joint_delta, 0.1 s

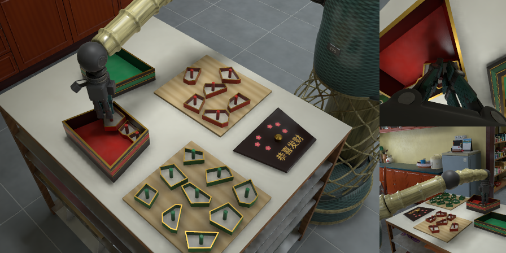R joints 107 19 52 48 -56 -79 57, 1011 -224 89, -1 0 -100, -60 -80 0, 11. Torso joints 568. Base. Camera 1271 717 1049, -36 -57 -74, -84 54 0

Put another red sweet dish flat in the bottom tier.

R497503503505495503502489 B500500500
